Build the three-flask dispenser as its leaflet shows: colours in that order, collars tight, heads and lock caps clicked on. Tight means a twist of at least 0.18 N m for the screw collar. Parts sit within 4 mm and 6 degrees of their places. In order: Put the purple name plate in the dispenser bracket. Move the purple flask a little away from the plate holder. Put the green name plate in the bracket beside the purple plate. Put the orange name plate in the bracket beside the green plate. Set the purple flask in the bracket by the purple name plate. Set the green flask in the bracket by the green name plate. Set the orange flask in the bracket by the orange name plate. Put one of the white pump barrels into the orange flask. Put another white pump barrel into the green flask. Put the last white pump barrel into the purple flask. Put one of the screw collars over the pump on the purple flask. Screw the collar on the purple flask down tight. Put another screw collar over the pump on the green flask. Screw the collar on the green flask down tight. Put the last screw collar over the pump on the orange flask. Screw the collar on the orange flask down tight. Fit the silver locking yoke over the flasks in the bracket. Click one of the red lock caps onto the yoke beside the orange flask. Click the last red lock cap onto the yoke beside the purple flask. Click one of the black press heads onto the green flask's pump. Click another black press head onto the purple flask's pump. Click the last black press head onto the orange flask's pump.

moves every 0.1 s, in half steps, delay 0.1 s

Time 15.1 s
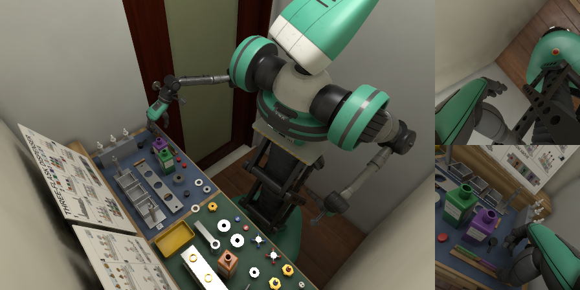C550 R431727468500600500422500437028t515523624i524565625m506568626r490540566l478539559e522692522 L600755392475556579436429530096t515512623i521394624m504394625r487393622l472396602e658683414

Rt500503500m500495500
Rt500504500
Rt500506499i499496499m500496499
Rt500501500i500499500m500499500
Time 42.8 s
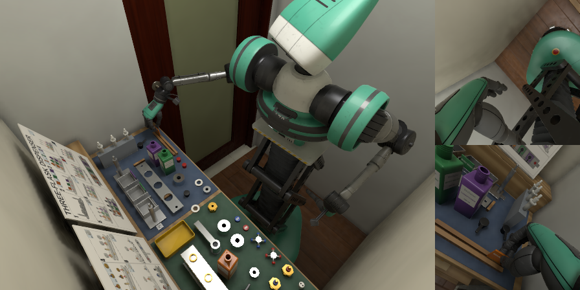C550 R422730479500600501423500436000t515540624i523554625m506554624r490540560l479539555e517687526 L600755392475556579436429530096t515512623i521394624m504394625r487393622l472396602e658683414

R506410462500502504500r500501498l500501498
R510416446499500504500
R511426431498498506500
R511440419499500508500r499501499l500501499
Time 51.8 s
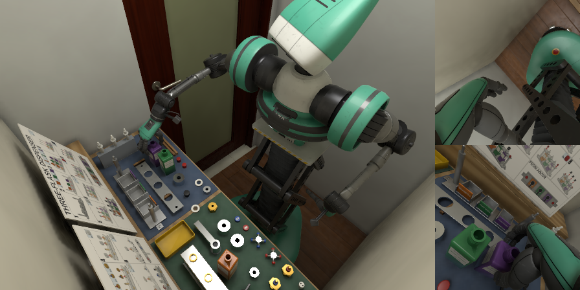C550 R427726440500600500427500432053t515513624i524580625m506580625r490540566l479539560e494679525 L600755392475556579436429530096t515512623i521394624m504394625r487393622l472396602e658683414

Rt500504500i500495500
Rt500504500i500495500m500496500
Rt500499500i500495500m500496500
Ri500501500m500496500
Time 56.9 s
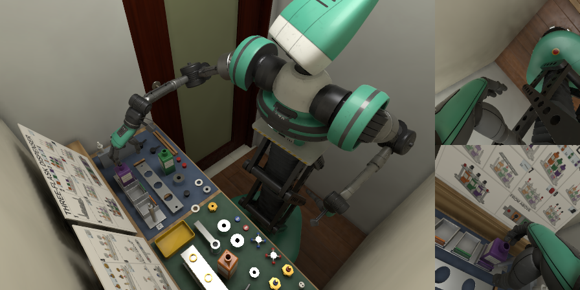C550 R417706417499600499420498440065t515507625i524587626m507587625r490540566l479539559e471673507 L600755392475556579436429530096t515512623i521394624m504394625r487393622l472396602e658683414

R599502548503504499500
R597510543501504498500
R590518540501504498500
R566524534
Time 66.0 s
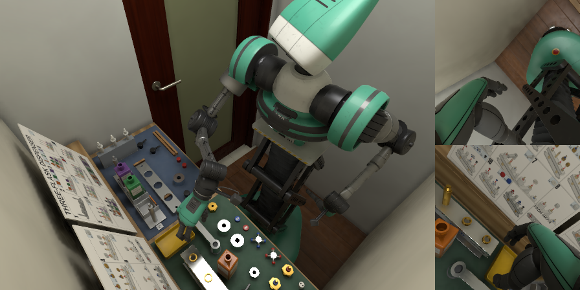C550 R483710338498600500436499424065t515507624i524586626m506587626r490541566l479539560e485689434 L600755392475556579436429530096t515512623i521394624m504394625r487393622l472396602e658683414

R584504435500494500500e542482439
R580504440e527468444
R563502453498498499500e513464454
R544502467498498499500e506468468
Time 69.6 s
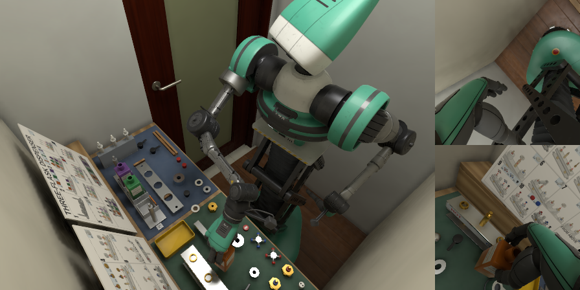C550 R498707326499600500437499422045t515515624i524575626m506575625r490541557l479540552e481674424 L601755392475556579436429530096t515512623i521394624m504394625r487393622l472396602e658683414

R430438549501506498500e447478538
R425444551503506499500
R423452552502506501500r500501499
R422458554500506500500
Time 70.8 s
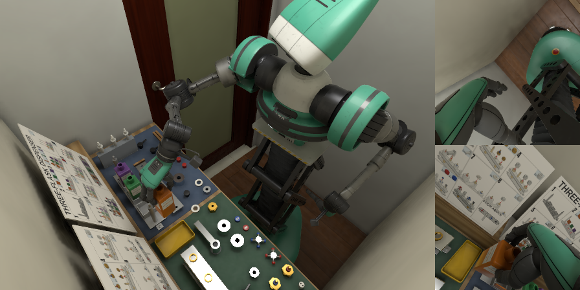C550 R447686362500600500426500432045t515515624i524575626m506575625r490542556l478541551e458666460 L600755392475556579436429530096t515512623i521394624m504394625r487393622l472396602e658683414

R416506558502506501500
R419516557500504500500
R427536552500504500500
R441558542500504500500
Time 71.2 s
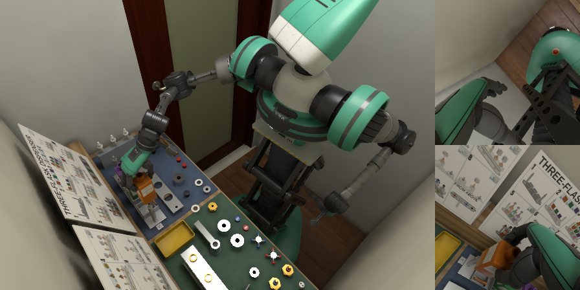C550 R430690374500600500424500435045t515515624i524575626m506575625r490542556l478541551e457666472 L600755392475556579436429530096t515512623i521394624m504394625r487393622l472396602e658683414

R466578523
R488586508
R500574500e508516512
R503552499
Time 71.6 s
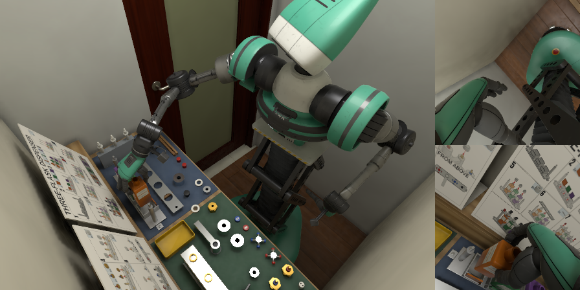C550 R426707377500600501424500435045t515515624i524575626m506575625r490542556l478541551e459670477 L600755392475556579436429530096t515512623i521394624m504394625r487393622l472396602e658683414

R503526499
hold
R500498500
hold
R500500500
R498512499501502503500
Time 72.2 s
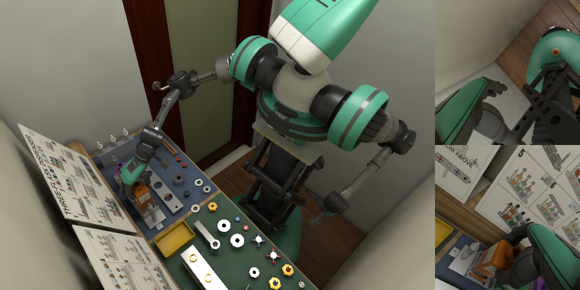C550 R426711377500600501424500435045t515515624i524575626m506575625r490542556l478541551e460671477 L600755392475556579436429530096t515512623i521394624m504394625r487393622l472396602e658683414

R497524501
R499526502
R500522500
R501522498
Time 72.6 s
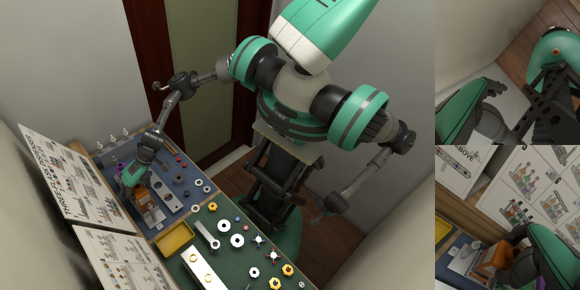C550 R425715378499600501423500436045t515515624i524575626m506575625r490542556l478541551e461672477 L600755392475556579436429530096t515512623i521394624m504394625r487393622l472396602e658683414

R500524500
R499526502
R500524500
R500520500
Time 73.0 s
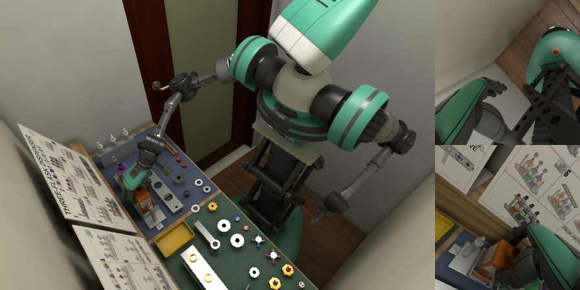C550 R425721377499600501423500436045t515515624i524575626m506575625r490542556l478541551e461674477 L600755392475556579436429530096t515512623i521394624m504394625r487393622l472396602e658683414

R500514500
R500508500
hold
hold
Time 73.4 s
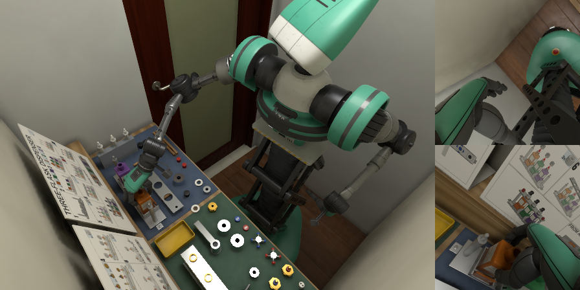C550 R425723377499600501423500436045t515515624i524575625m506575625r490542556l478541551e462675477 L600755392475556579436429530096t515512623i521394624m504394625r487393622l472396602e658683414

Rt502517497i499491498m500492497
Rt500506499i499497499m500497499
Rt500499500i500501500m500501500
Rt500499500i500502500m500502500
Rt500499500i500502500m500502500
R500494500t500498500i500502500m500502500
R500476500t500495500i500507500m500505500r500499501l500499501
R500456500t500494500i500509500m500508500r500497503l501498503
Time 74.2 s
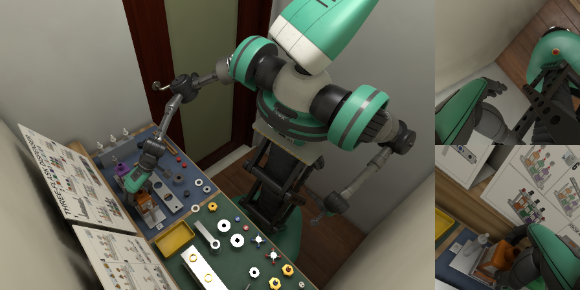C550 R425722377499600501423500436051t515512624i524578625m506578625r490542556l478541551e462674477 L600755392475556579436429530096t515512623i521394624m504394625r487393622l472396602e658683414

R502444501t500496500i500507500r500498506l500498505
R499444504500502500500t500505500i500496500m500496500r500499509l501499507
R482454519t500512500i500488500m500488500
R465464536500504500500t500513500
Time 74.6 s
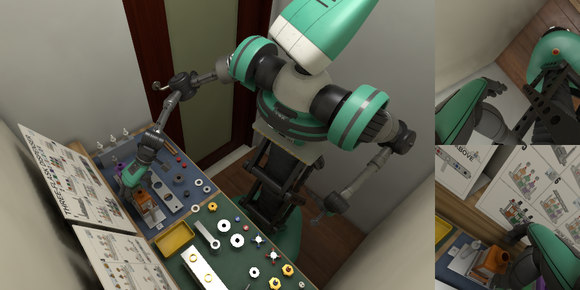C550 R425711378498600501423499437057t515510624i524582626m506582625r490540564l479539557e460671478 L600755392475556579436429530096t515512623i521394624m504394625r487393622l472396602e658683414

R447476557500508500500t500512500i499488500m500488500
R433486571501512498500t500510500i499494500m500496500l500500501e495472547
R426492577501514498500t500508500i500494500m500496500
R426494577500514500500t500503500i500496500m500496500
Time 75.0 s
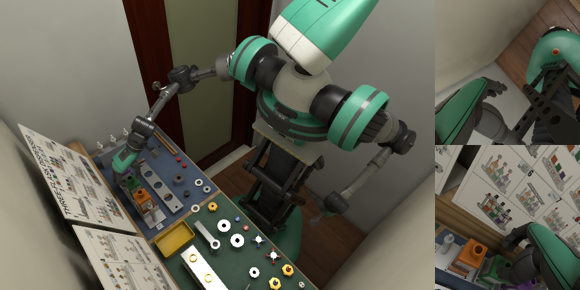C550 R413707391499600501418500442030t515525625i523569626m506569625r490540566l479539559e459666487 L600755392475556579436429530096t515512623i521394624m504394625r487393622l472396602e658683414

R428496578500514500500i500498500m500499500
R428496578500516500500t500508498i499495499m500495499r500500498l500500498
R428496578500516500500t500502500i500498500m500499500r500500499l500500499
R428498578500516500500t501509498i500495499m500496499r500500498l500500499
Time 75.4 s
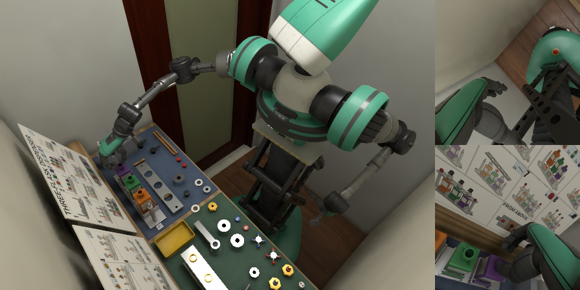C550 R396706410500600501412500453018t515531624i523564625m506565625r490540565l479539559e460662495 L600755392475556579436429530096t515512623i521394624m504394625r487393622l472396602e658683414

R425498579500516500500t500497501i501501501m500501501r500500501l500500501
R426500577500514500500i500502500
R429500576500512500500
R435500570499512502500e498486506
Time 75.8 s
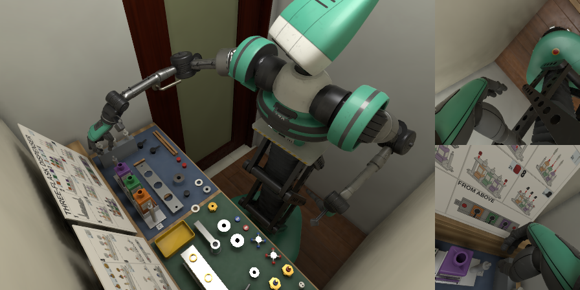C550 R382706425500600501408501461021t515530624i524565625m506565625r490540566l478539559e461660498 L600755392475556579436429530096t515512623i521394624m504394625r487393622l472396602e658683414

R447500555499508502500
R464498540502504501500
R481500521502502501500
hold
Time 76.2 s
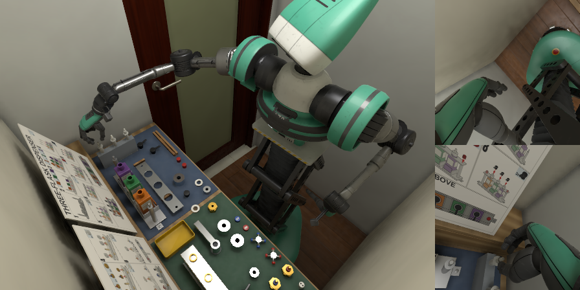C550 R372706436500600501406501466022t515529625i523566625m506566625r490540566l478539559e461658498 L600755392475556579436429530096t515512623i521394624m504394625r487393622l472396602e658683414

hold
hold
R500518500
R497538501t500504500i500498500m500497500
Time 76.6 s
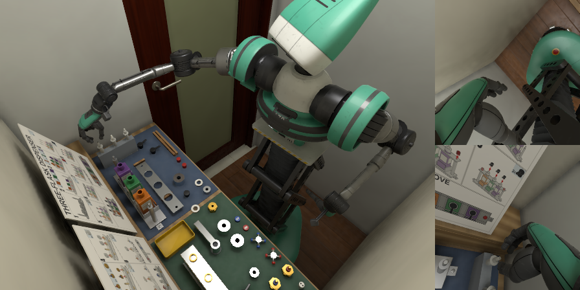C550 R372706436500600501406500466022t515529625i523566625m506566625r490540566l478539559e461659498 L600755392475556579436429530096t515512623i521394624m504394625r487393622l472396602e658683414

R498546499t500506500i500496500m500495500
R498540499i500496500m500494500
R500524500t500505500i500495500m500494500
Rt500505500i500495500m500494500
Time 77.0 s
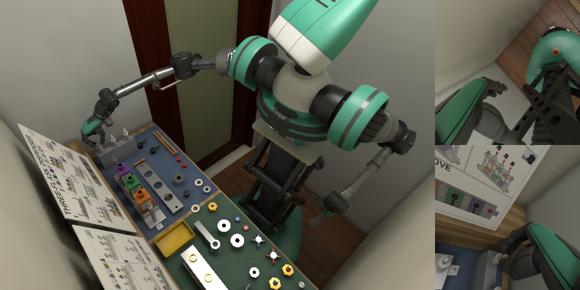C550 R371715436500600502406500466012t515534625i523562625m506560626r490540566l478539559e461661497 L600755392475556579436429530096t515512623i521394624m504394625r487393622l472396602e658683414

Rt500505500i500495500m500494500
Rt500500499i500495500m500494500
Rt500502499i500498500m500498499
Rt500509497i500498499m500498498r500500499
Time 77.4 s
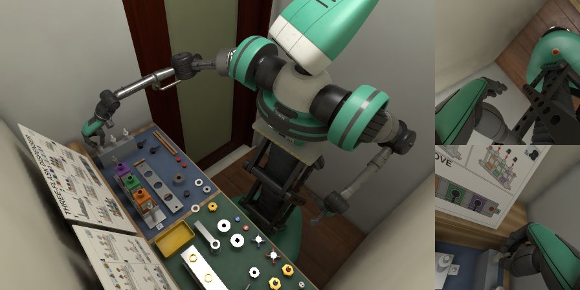C550 R371715437500600502406500466006t515535625i524557626m506555626r490540566l478539559e461661497 L601755392475556579436429530096t515512623i521394624m504394625r487393622l472396602e658683414

Rt501516495i499497498m500497497r500500497l501500497
Rt501518495i499495498m499494497
R500494500t501515495i498493498m499493497r500500497
R500474500r500500497l501501497
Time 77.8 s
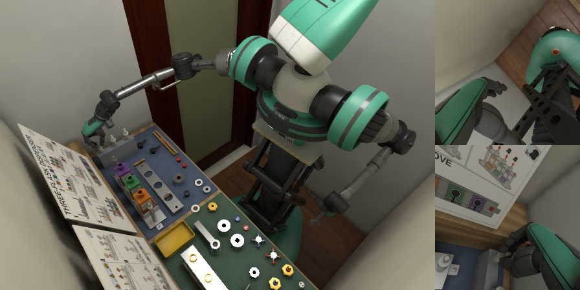C550 R372715437500600502406500466003t515538624i524557625m506555625r490540563l479539557e461661497 L600755392475556579436429530096t515512623i521394624m504394625r487393622l472396602e658683414

R498448499i498492497
R500430500r500500497
R500422500498500499500r500500497l500500498
R503418499
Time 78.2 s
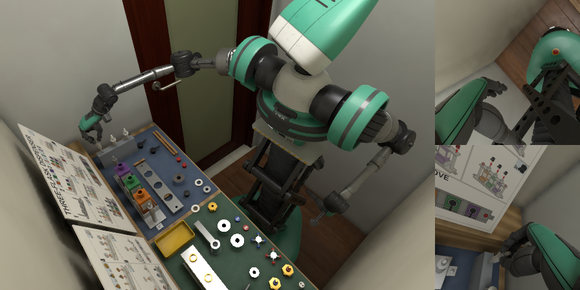C550 R371704437499600501406500466002t515539624i523558625m506554625r490540560l479540554e460657498 L600755392475556579436429530096t515512623i521394624m504394625r487393622l472396602e658683414

R506418496500500500500r500501498l500500498
R520422480
R538426461500498500500
R556440442499496502500m500495498r499501499l500501499
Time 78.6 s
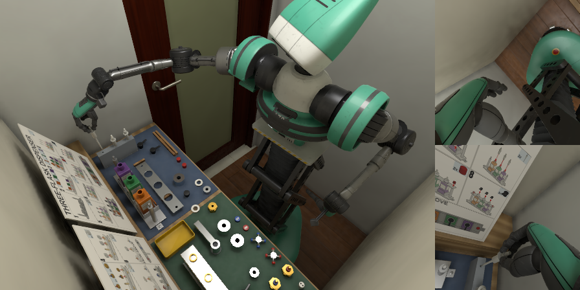C550 R374687434499600501406500466002t515539624i523558625m506554625r491541558l479540552e459654498 L600755392475556579436430530096t515512623i521394624m504394625r487393622l472396602e658683414

R567456431
R573472425499496502500e494496487
R573480425499496502500r500501499l500501499
R573488425499496502500
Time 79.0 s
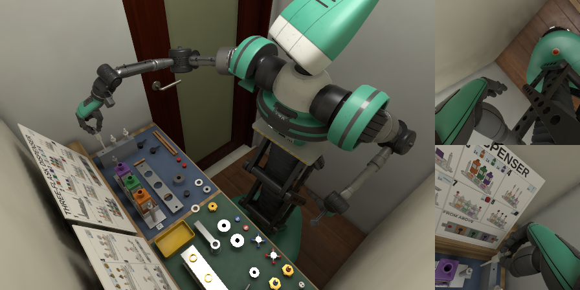C550 R390678417497600500407497464002t515539624i523558625m506554625r490542557l478541551e458653495 L600755392475556579436429530096t515512623i521394624m504394625r487393622l472396602e658683414

R574494423
R574496423500496500500
R574496423499494502500
R574498423
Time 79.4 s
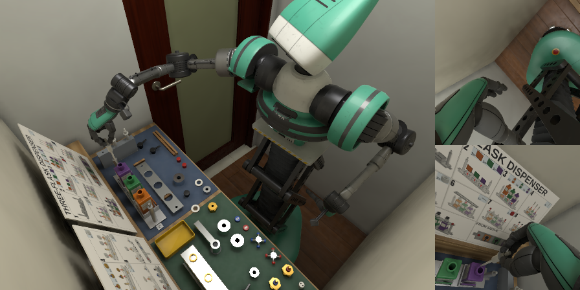C550 R404677402496600499408496461002t515539624i523558625m506554625r490542556l478542551e457657487 L600755392475556579436429530096t515512623i521394624m504394625r487393622l472396602e658683414

R574502423497496501500
R573504425
R567504429500498500500e498508444
R553502443499498502500
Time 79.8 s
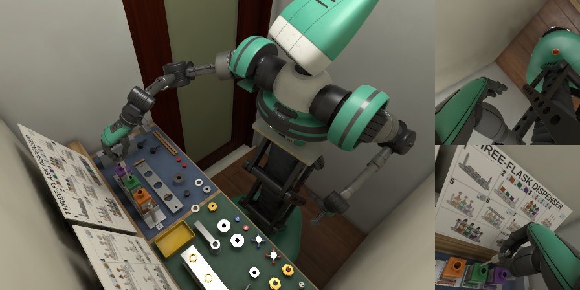C550 R419677385494600498409494459002t515539624i523558625m506554625r490542556l478542551e456660475 L600755392475556579436429530096t515512623i521394624m504394625r487393622l472396602e658683414

R538502461
R520502480
hold
R499500502
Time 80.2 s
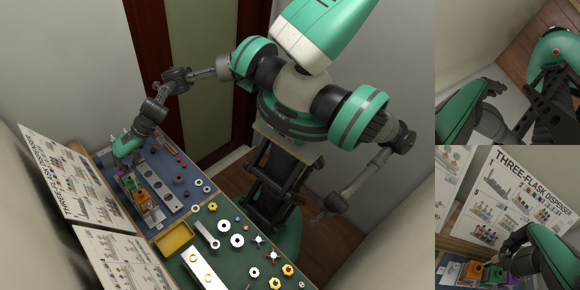C550 R426677378493600498409493459002t515539624i523558625m506554625r490542556l478542551e456660470 L601755392475556579436429530096t515512623i521394624m504394625r487393622l472396602e658683414

hold
R499502502
R499510502501498498500
R499524502503498497500
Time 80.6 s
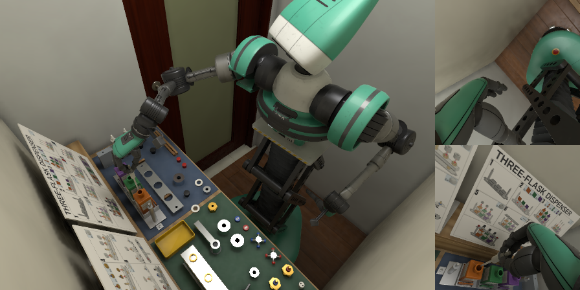C550 R426678378494600498409493458002t515539624i523558625m506554625r490542556l478542551e456661471 L600755392475556579436429530096t515512623i521394624m504394625r487393622l472396602e658683414

R497546501
R500566500
R500576500
R500576500t500513496i499491497r500501499
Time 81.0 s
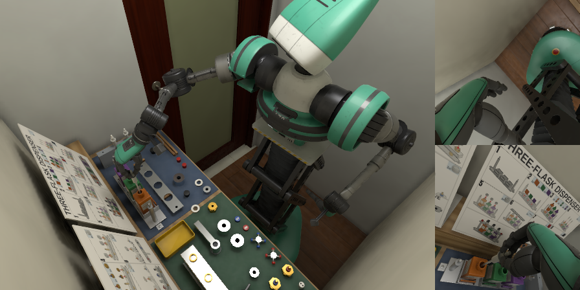C550 R426689378495600499410495458002t515539624i523558625m506554625r490542556l478542551e457665473 L600755392475556579436429530096t515512623i521394624m504394625r487393622l472396602e658683414

R500562500
R502542501
R502530501
R500526500
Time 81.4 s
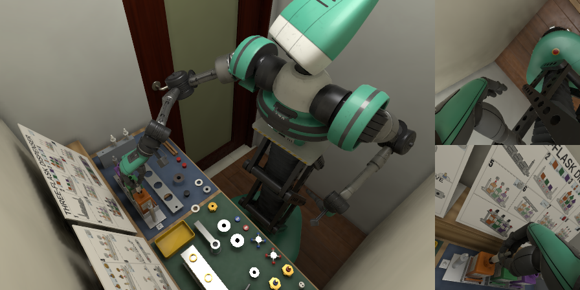C550 R426701378495600499410495458002t515539625i524557625m506554625r490543556l478542551e459669474 L600755392475556579436429530096t515512623i521394624m504394625r487393622l472396602e658683414

R500532500e501504503
R500538500
R500532500
R500522500
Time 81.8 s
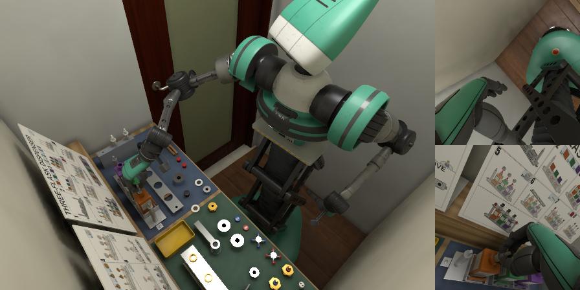C550 R426708379495600499410495458002t515539625i524557625m506554625r490543556l478542551e459670475 L600755392475556579436429530096t515512623i521394624m504394625r487393622l472396602e658683414

R500510500
hold
hold
Rt501506498i499496498m500498499
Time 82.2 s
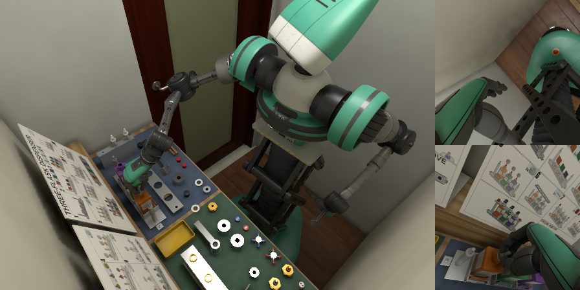C550 R426710378495600499410495458002t515539624i525557625m506554625r490543556l478542551e460671475 L600755392475556579436429530096t515512623i521394624m504394625r487393622l472396602e658683414

R500500500t500499500i500499500m500499500
Ri500501500m500501500
Rt500499500i500502500m500502500
Rt500498500i500502500m500503500
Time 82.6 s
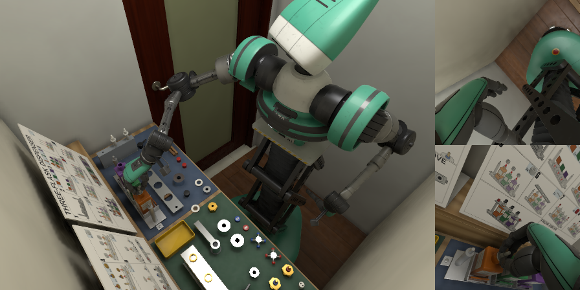C550 R426710378495600499410495458005t515537625i525559626m506555625r490543556l478542551e460671475 L600755392475556579436429530096t515512623i521394624m504394625r487393622l472396602e658683414

R500494500t500497500i500503500m500504500
R500476500t500492500i500508500m500510500r500499504l500499503
R499456504t500492500i499507500r500499503
R486456520i499503500m500506500r500498507l501498506
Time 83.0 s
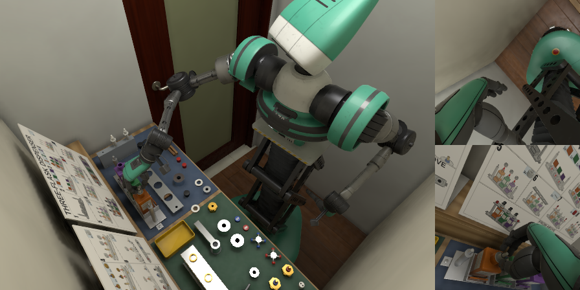C550 R426706379495600499410495458019t515531625i525565626m506564625r490542558l478541553e459670475 L600755392475556579436429530096t515512623i521394624m504394625r487393622l472396602e658683414

R472466541500502500500r500499504l500499503
R456482565501502498500
R446494582501504498500r500500502l500500502
R440502591501504498500e505466577
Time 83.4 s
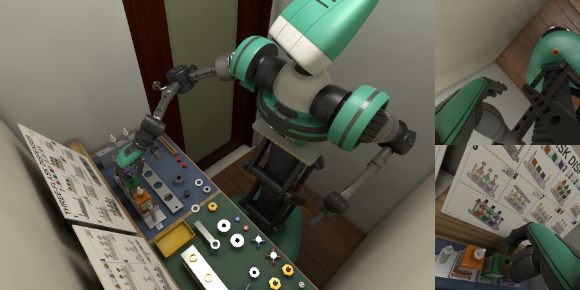C550 R416701394496600500409496460023t515528625i524565626m506566625r490541563l478540557e459665486 L600755392475556579436429530096t515512623i521394624m504394625r487393622l472396602e658683414

R442504591501504498500r500500502
R442506591501504496500r500500502l500500502
R443508590501504496500
R441506589501504498500
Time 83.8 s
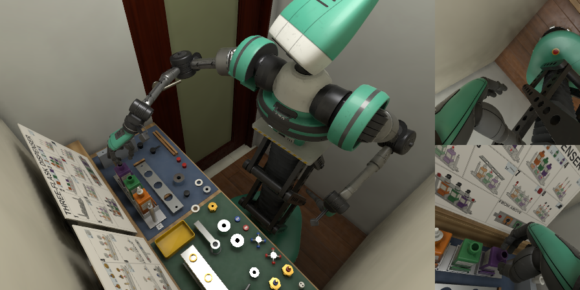C550 R404703414498600500407498462023t515528625i524565626m506566625r490541565l478540559e462658500 L600755392475556579436429530096t515512623i521394624m504394625r487393622l472396602e658683414

R439508588501504498500r500499501l501499501
R439508588501504498500
R441508589500504500500
R444506588500504500500
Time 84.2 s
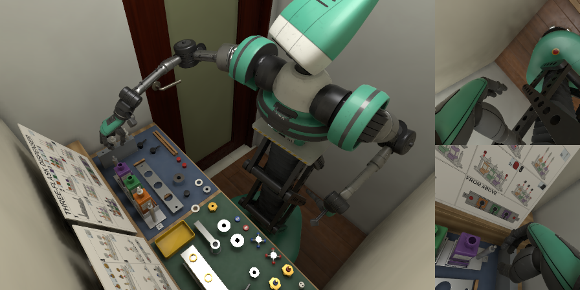C550 R393705431499600501407499464023t515528625i524565626m506566625r490540566l479539560e465651510 L600755392475556579436429530096t515512623i521394624m504394625r487393622l472396602e658683414

R448506583
R456506565501502498500
R468506546
R485504524
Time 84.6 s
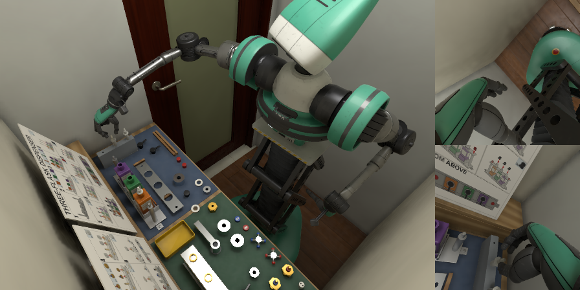C550 R383706446500600501406501466023t515528625i524565626m506566625r490540566l479539560e467648513 L600755392475556579436429530096t515512623i521394624m504394625r487393622l472396602e658683414

hold
hold
hold
hold
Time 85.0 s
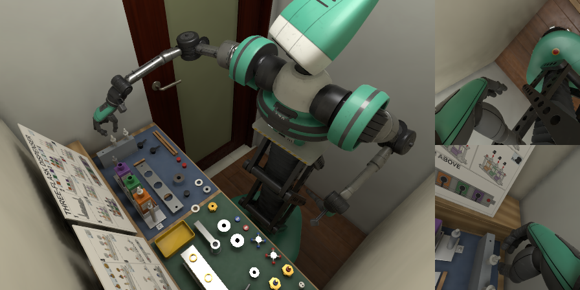C550 R383706447500600501406500466023t515528625i524565626m506566625r490540566l479539560e467648513 L600755392475556579436429530096t515512623i521394624m504394625r487393622l472396602e658683414

hold
R498520499
R499538497t500504500i500497500m500497500
R499544497t500506500i500494500m500495500
R498538499499502502500t500506500
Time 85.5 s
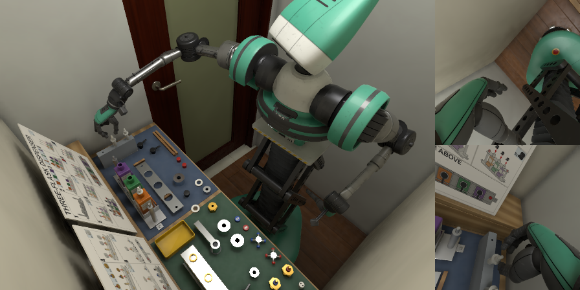C550 R383711446500600501406501466020t515530625i524564626m506564625r490540566l479539560e467650512 L600755392475556579436429530096t515512623i521394624m504394625r487393622l472396602e658683414

R500524500t500506500i500494500m500495500
Rt500506500i500494500m500495500
Rt500506500i500494500m500495500
Rt500501499i500493499m500500499
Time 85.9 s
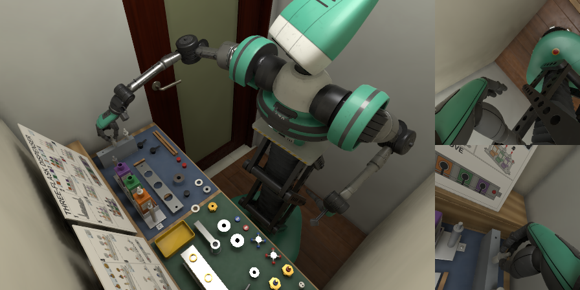C550 R383715446499600501406500467008t515535625i524556626m506559626r490540566l479539560e467651512 L600755392475556579436429530096t515512623i521394624m504394625r487393622l472396602e658683414

Rt501506498i499497499m500497499
Rt502512496i498496498m500495498r500501498l500501498
R500500500t502514496i498496498m500495498r500500497l501500497
Rt502508498i499496498m500499499l501500497
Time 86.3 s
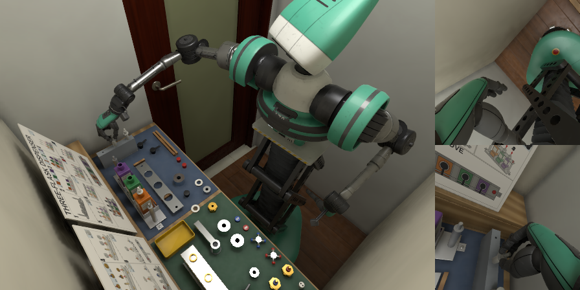C550 R383716446499600501406500467004t514537625i524556626m506556625r490540565l479539559e467651512 L600755392475556579436429530096t515512623i521394624m504394625r487393622l472396602e658683414

R500496500t502509497i499494498m500499499r500500497l501500497
R500474500t502510497i498493497m500498499r500500497
R500448500m500497499l500500498
R500428500i498492497r500500497l500500498
